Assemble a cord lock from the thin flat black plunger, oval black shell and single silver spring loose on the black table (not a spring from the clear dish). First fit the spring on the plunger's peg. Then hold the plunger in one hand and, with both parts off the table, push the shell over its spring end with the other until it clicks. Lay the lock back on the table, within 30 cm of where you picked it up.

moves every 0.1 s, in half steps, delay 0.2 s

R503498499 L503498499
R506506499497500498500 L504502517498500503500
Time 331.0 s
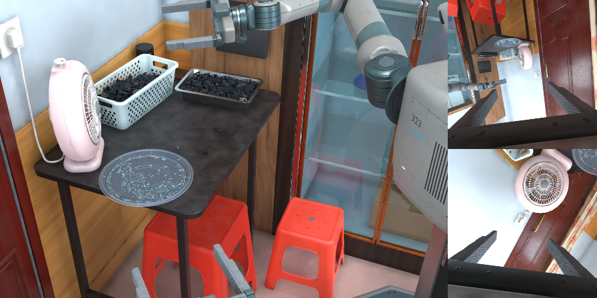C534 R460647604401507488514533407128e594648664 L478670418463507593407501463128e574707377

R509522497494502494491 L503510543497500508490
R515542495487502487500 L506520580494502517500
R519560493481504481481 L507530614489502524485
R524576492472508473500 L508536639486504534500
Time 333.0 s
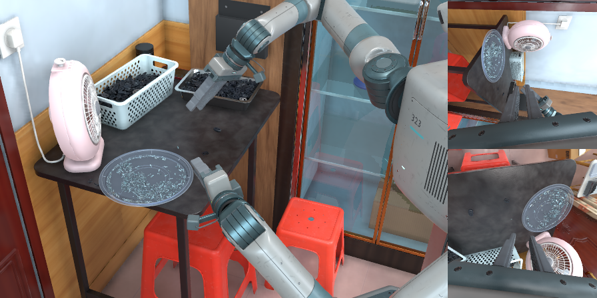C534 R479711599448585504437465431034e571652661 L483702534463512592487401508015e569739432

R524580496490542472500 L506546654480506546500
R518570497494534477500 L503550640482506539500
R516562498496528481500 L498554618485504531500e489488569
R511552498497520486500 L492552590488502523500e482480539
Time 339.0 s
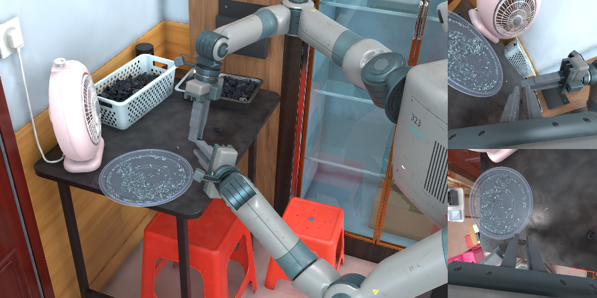C534 R478722583480596479565529570018e554660655 L481718571462514592524406524015e564736452

R511484457477574488500
R513486458484548492500
R512492470
R508494484
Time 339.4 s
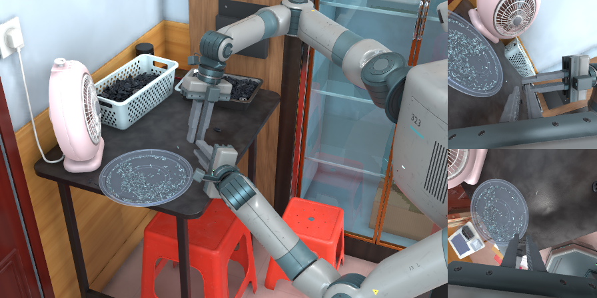C534 R479720577477594476588531537018e553661655 L481718571462514592524406524015e564736452

L503496499
hold
hold
hold
R504498493 L503498499500500500494
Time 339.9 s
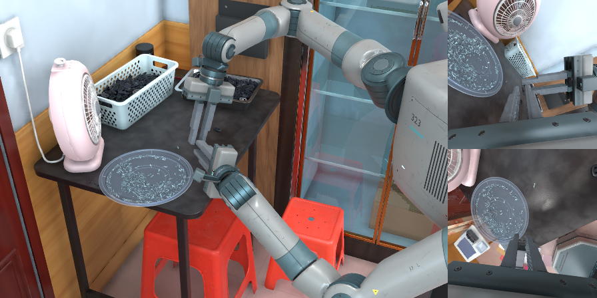C534 R480719575476594475589531533018e552661655 L481718571462514592524406524015e564736452

R506496487
R508496484
R507496485
R504496491500502500500
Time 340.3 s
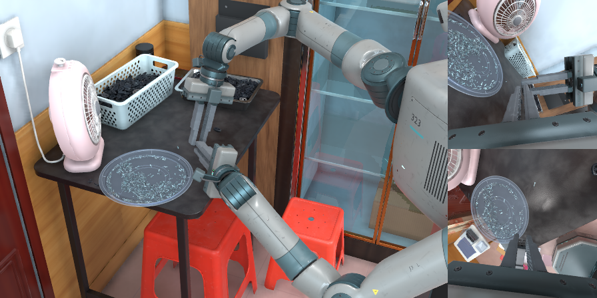C534 R480719574477594475589531533018e551661654 L481718571462514592523406524008e564736452

R503496495
R503496495500500500500
hold
hold
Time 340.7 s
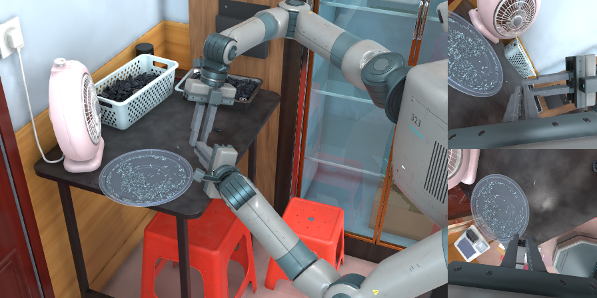C534 R480719573476594476590531532018e551662654 L481718570462514592523406524008e565736452

R502498501
R501498503
R500498504
L503496499
hold
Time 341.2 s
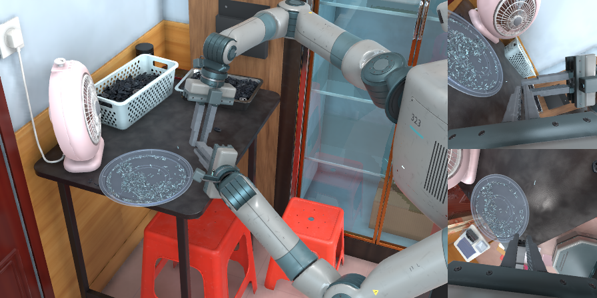C534 R480719574477594476589531532018e551662654 L482718571462514592523406524008e564736452

hold
hold
hold
L503498499500500500492
hold
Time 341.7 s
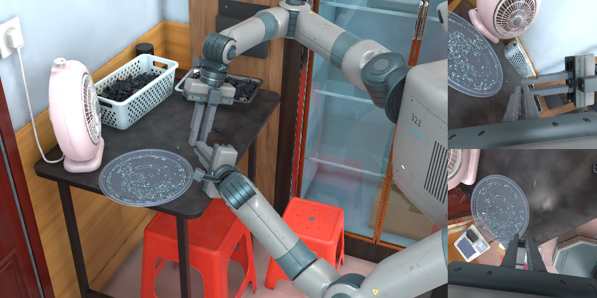C534 R480719574476594476589531532018e551662654 L481718571462514592523406524008e564736452

hold
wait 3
R503498499500500500516
hold
hold
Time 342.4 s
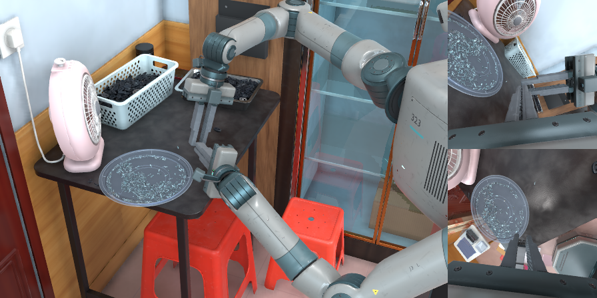C534 R480719574477594476589531532034e551662654 L481718571462514592523406524003e564736452

hold
R498498511
R489502528
R478510557505502496497
R466520583509506489500
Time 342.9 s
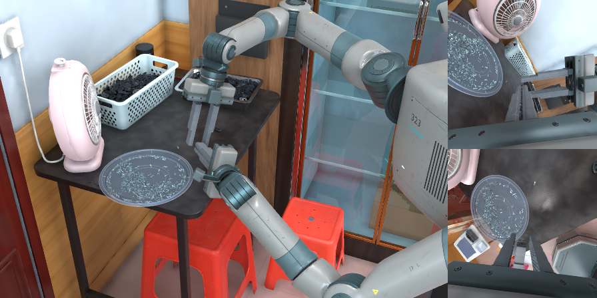C534 R480719575477594476589531533034e552661655 L481718571462514592523406524003e564736452

R456528602516510482483
R449536617523512475500
R448544614527514472500
R451550606526514474500
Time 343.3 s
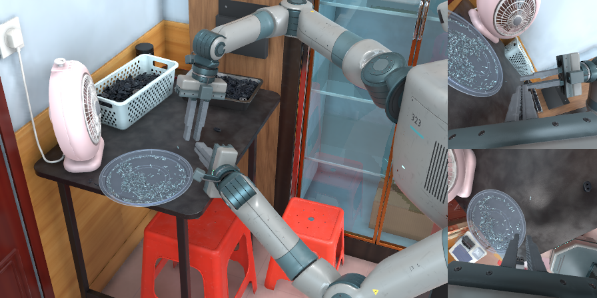C534 R473723589483597482592522531016e550662654 L482718571462514592523406524003e564736452

R461554587523512479500
R473558564517508485500
R484556540514506490500
R493550522
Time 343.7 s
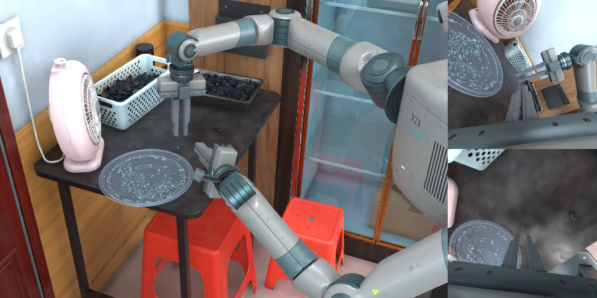C534 R465732606497600495597504526016e542669649 L481718571462514592523406524003e564736452

R499536509
R501518503
hold
hold
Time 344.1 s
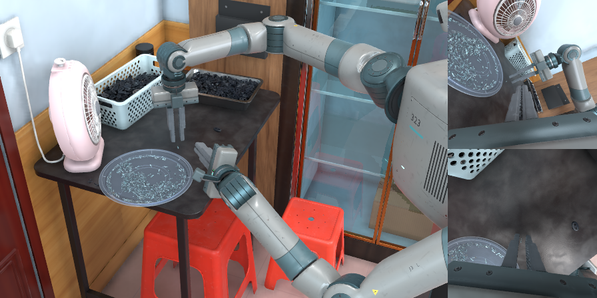C534 R464740610500600500597500524016e540671648 L481718571462514592523406524003e564736452

hold
R501508498
R500518500
R500520500
R500514500
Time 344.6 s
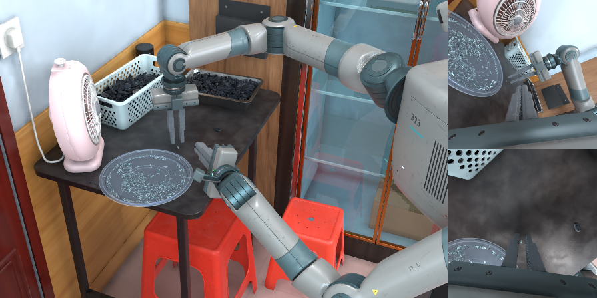C534 R463742610500600500597500524016e540672648 L481718571462514592523406524003e564736452

R501506498
hold
hold
R503500499500500500484
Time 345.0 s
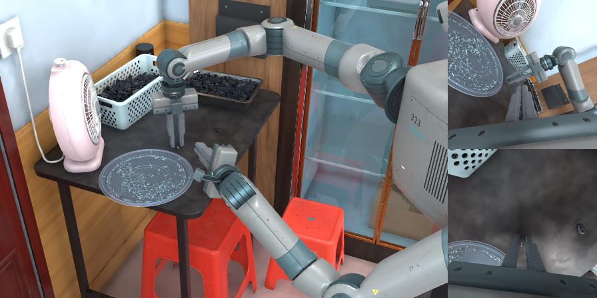C534 R463744610500600500597500524016e540672647 L481718571462514592523406524003e564736452

hold
hold
hold
hold
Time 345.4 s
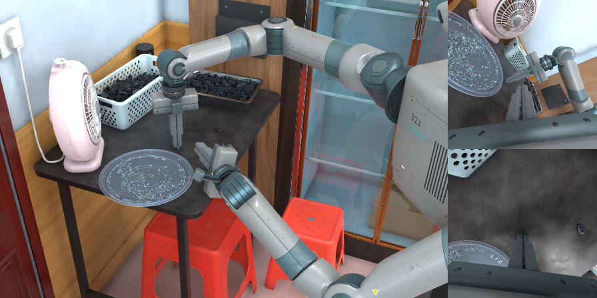C534 R463744610500600500597500524002e540672647 L482718571462514592523406524003e564736452

hold
R502472497499500502500
R505442489495498504500
R519408463487494513500
R538394434480488520500
R554404404474486529500
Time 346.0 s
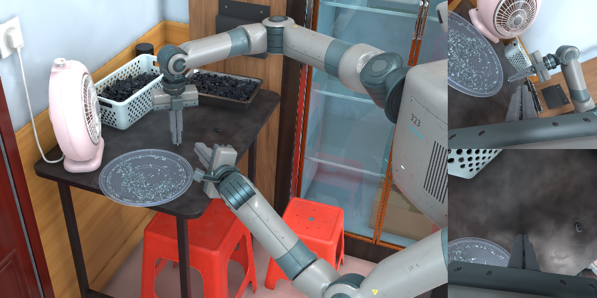C534 R464737608497600497597503525002e542670649 L481718571462514592523406524003e564736452

R561420387471484531500
R559444386473486528500
R551460395477488521500
R539474413
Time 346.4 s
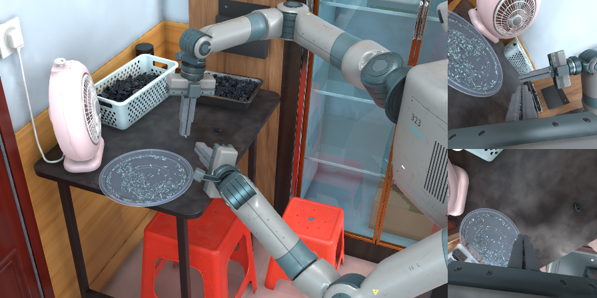C534 R474722589480596481591525532002e552661655 L482718571462514592523406524003e564736452

R528484435491496506500
R519492460
R510496480
hold
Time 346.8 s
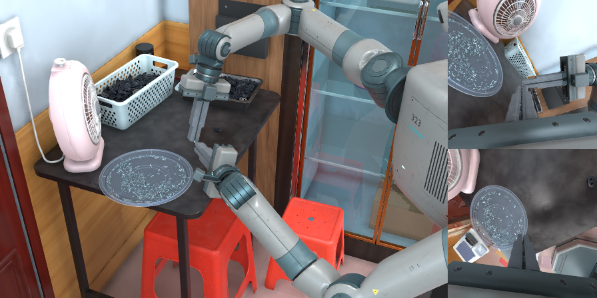C534 R478720580476594476590531532002e554660655 L481718571462514592523406524003e564735452

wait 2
R502496497
R503496495
R505496492
R505496492
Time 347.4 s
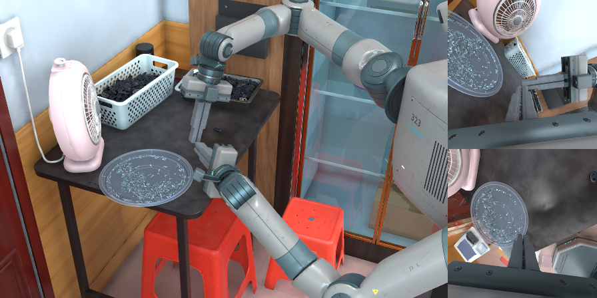C534 R478720579477594476590531532002e553660655 L481718571462514592523406524003e564736452

R506496490
R508496488
R508496488
R506496490
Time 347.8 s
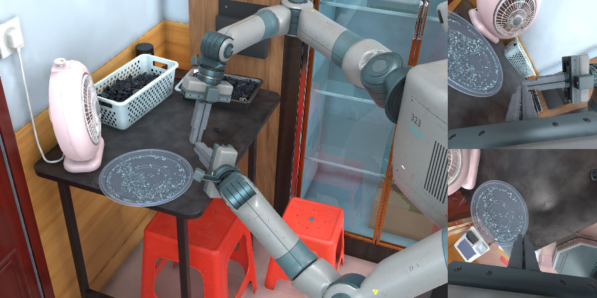C534 R479720577476594476590531532002e553660655 L481718571462514592523406524003e564736452

R504496493
hold
hold
R503494499
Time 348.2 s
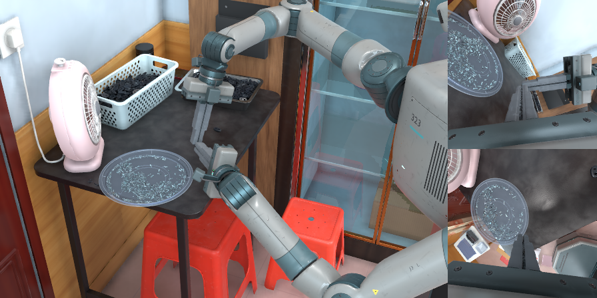C534 R479719576476594476590531532002e552661655 L481718571462514592523406524003e564736452

R503492499
hold
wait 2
R503498499
R503500499500500500511
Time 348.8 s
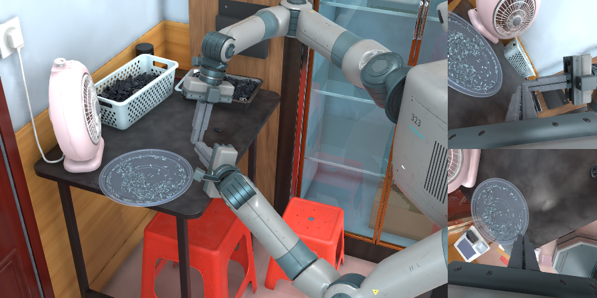C534 R479719576476594476590531532002e552661655 L481718571462514592524406524003e564736452

hold
hold
hold
R502498501
R495502523502496501500
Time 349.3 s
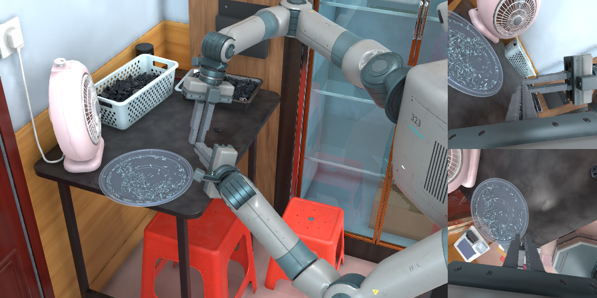C534 R479719576477594476590531532013e552661655 L481718571462514592523406524003e564736452

R490506548505486503500
R494512577514462504500
R504516593523436508505
R515518595528416508500e535480515
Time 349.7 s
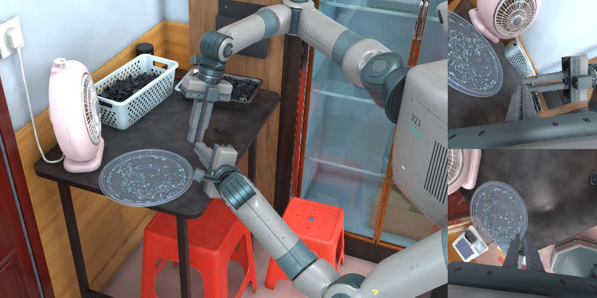C534 R478721585478595477584530545013e555658656 L481718571462514592523406524003e564736452

R524518589531406508519
R526514581529402507500
R530514576530402505508
R531514574527402503500
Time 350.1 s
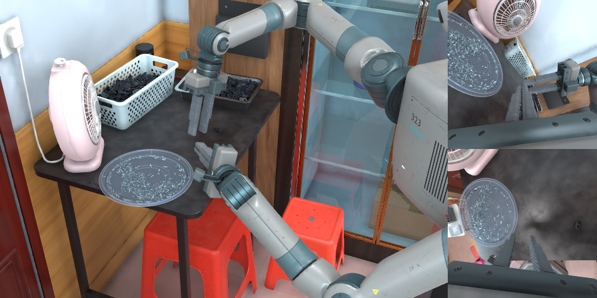C534 R481724600484597483547522585042e561655658 L481718571462514592523406524003e564735452

R530514572525402502500
R530514572524400499500
R533516571523400498500
R532520575521400497500
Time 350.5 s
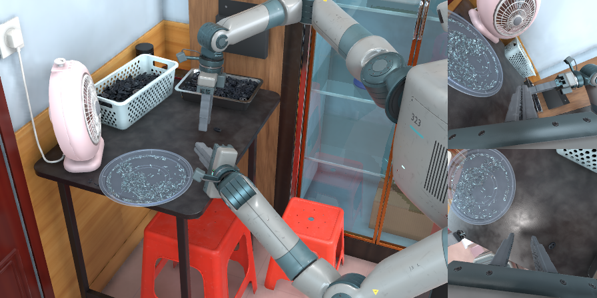C534 R485727610490599489500511599042e565652660 L482718571462514592523406524003e564735452

R534526577518402495500
R531540570516408494500
R526552559512420493500e502506501
R517554540509444494500
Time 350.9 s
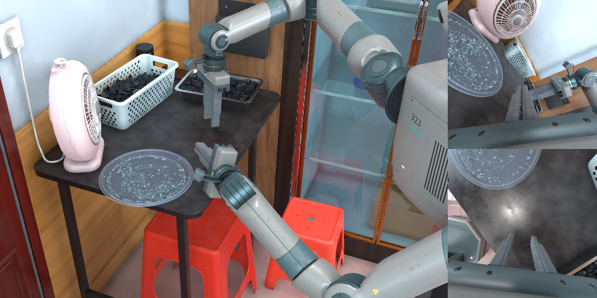C534 R491731623497600497446501584042e569649660 L482718571462514592523406524003e564735452

R510548521
R505530508503488499500
hold
hold
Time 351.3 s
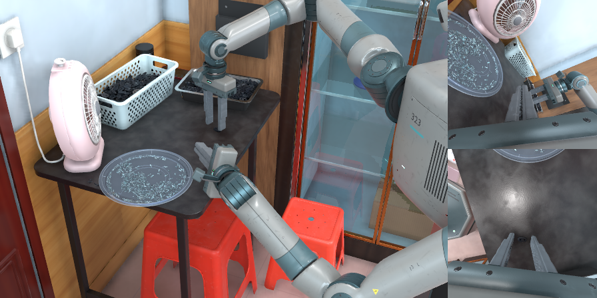C534 R493740628500600500427501569042e568650660 L481718571462514592523406524003e564735452

hold
R501508498500494500500
R499518497500488500500
R499522497
R501516498
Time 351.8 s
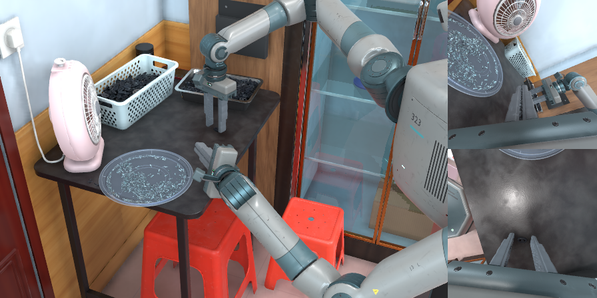C534 R493741628500600500426500567042e568651660 L482718571462514592523406524003e564735452

hold
hold
hold
R503500499500500500460
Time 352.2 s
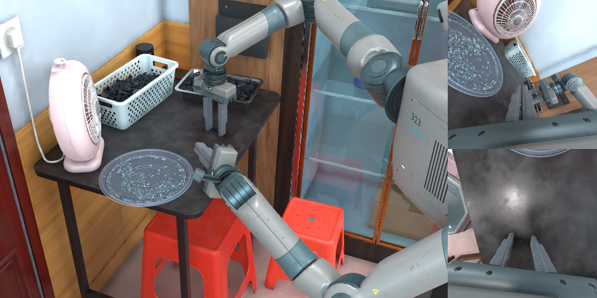C534 R492744628500600500423500564042e567651660 L482718571462514592523406524003e564735452

R503500499500500500460
R503500499500500500466
hold
hold
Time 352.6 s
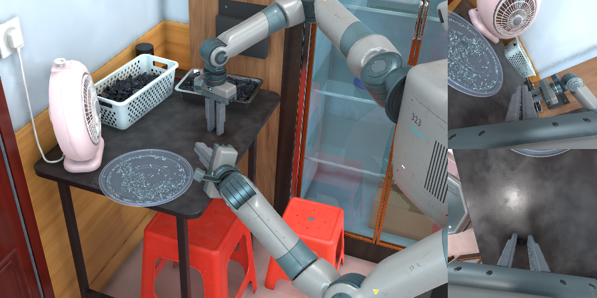C534 R492744628500600500423500564026e567651660 L482718571462514592523406524003e564735452

hold
R500474496499506502500
R497448491498518503500
R488426471494546506500
R479422451490572505500
R471436434487590506500
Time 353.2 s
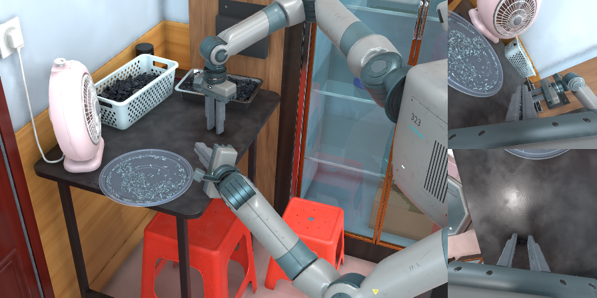C534 R492740627499600499427500569027e569650660 L481718571462514592523406524003e564735452

R465452428482598505500
R467466426481600504500
R467474426479602503500
R468478427477602502500
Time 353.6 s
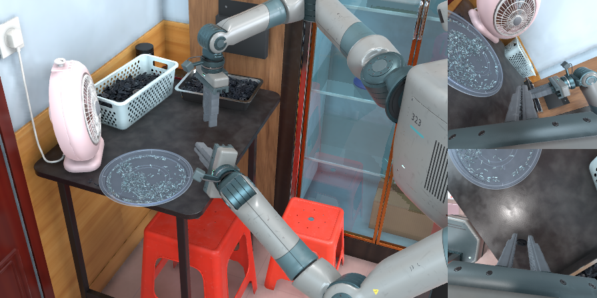C534 R487730617494600494470504595027e566651660 L481718571462514592523406524003e564735452

R469478430476600501500
R470480428475600498500
R471478427472600496500
R475478420470600495500
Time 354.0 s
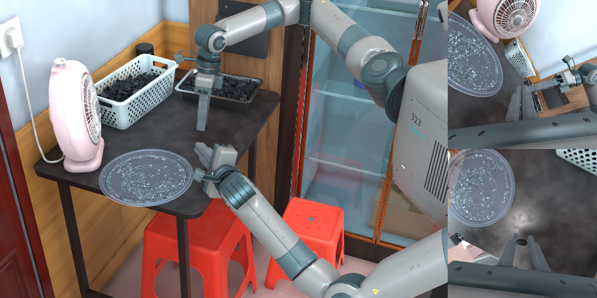C534 R481726605487598487527517595027e562654659 L481718571462514592523406524003e564735452

R480478413468596494500
R492478409469588492500
R502480411472576492500
R511482424480554494500
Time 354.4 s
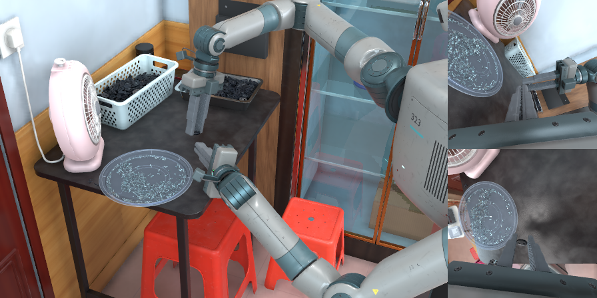C534 R476723590479596479578529556027e557657657 L481718571462514592523406524003e564735452

R515486440489530495500
R513490465
R507494481498504499500
hold
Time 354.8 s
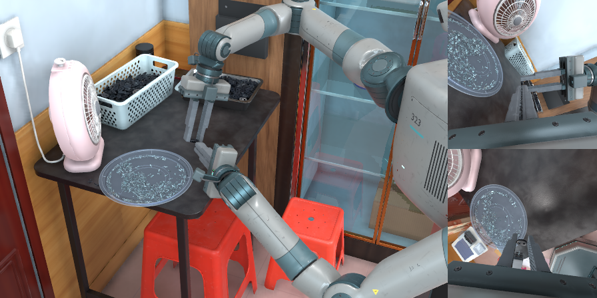C534 R478720579477594476589530533027e553660655 L482718571462514592523406524003e564735452

R504498498
hold
hold
hold
hold
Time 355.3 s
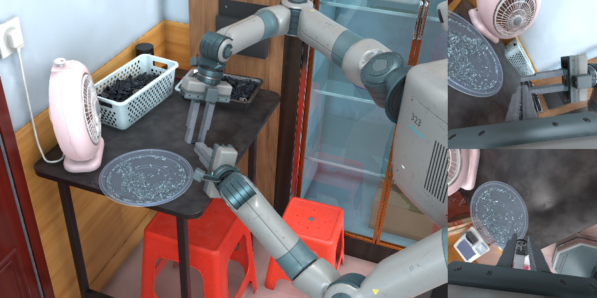C534 R478720578477594476590530532027e553660655 L481718571462514592523406524003e565735452

R502498497
R503496495
R504496493
hold
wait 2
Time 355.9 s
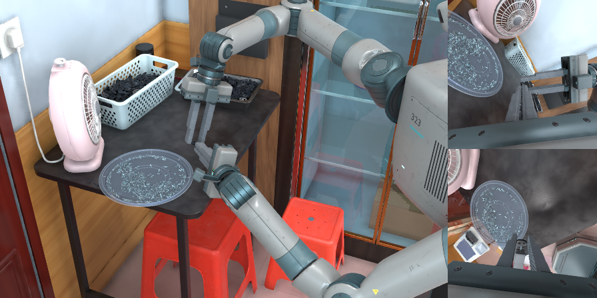C534 R478720578477594476590530532027e553660655 L481718571462514592523406524003e564735452

hold
R502498497
R503498495
R504496493
hold
R505496496
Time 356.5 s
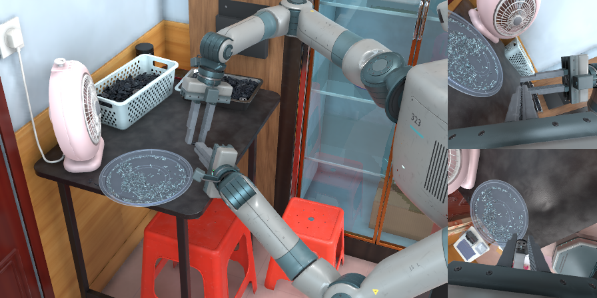C534 R478720577477594476590530532027e552661655 L481718571462514592523406524003e564735452

hold
hold
R502498497
hold
R503498495
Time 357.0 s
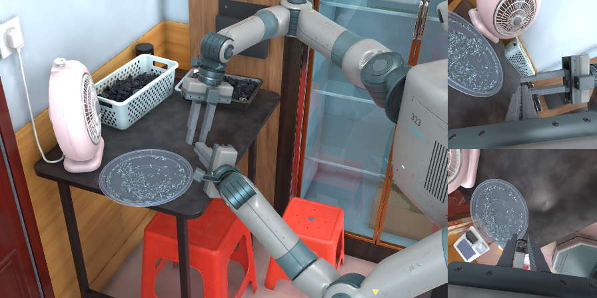C534 R479720577477594476590530532027e552661655 L481718571462514592523406524003e564735452

hold
R505496496
hold
R503496495
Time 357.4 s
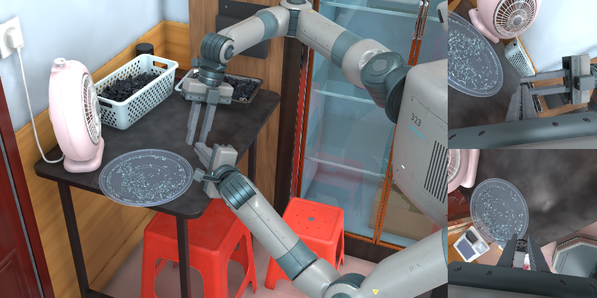C534 R479720576477594476590530532027e552661655 L481718571462514592523406524003e564735452

hold
hold
hold
R504498498
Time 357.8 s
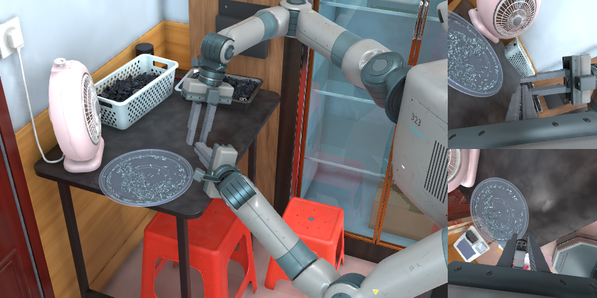C534 R479720576477594476590530532027e552661655 L481718571462514592523406524003e564735452

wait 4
R503496495
R505496492
R506496487
R508496488
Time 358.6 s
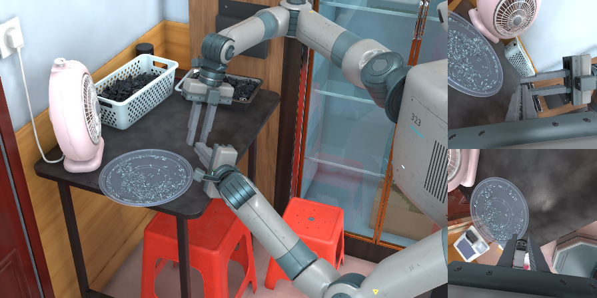C534 R479720575477594476590530532027e551661655 L481718571462514592523406524003e564735452

R505496492
hold
hold
hold
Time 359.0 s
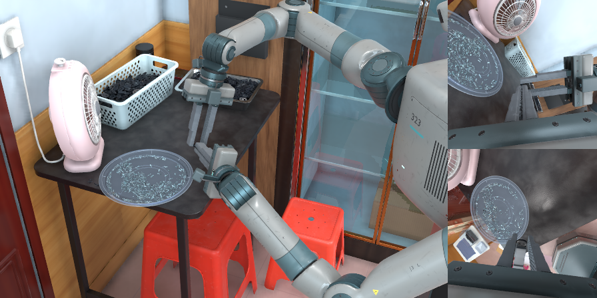C534 R480720574476594476590531532027e551662654 L482718570462514592523406524003e565735452

R505498492
R508498488
R508496484
R509496482
hold
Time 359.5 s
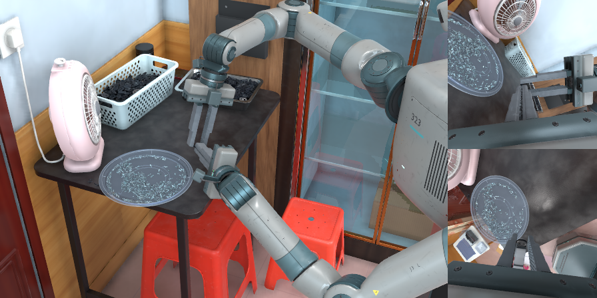C534 R480720574476594477590531532027e550662654 L482718570462514592523406524003e565736451

hold
R509496487
hold
hold
hold
